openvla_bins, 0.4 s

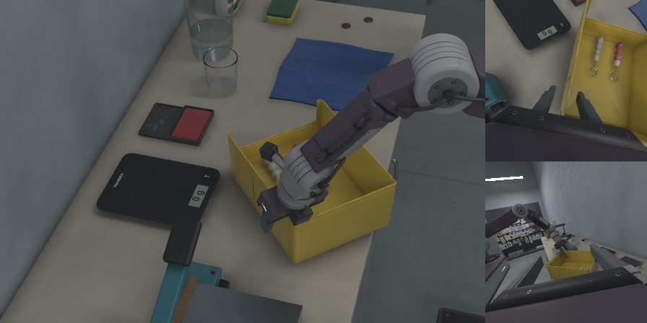R 325 -350 1625, -59 62 -51, -80 -40 44, 110. L 70 109 1511, -14 39 91, 89 -35 28, 50. Camera 1209, -4 -72 -70

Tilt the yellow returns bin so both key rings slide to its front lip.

128 128 128 128 128 128 255 132 116 99 128 128 128 116
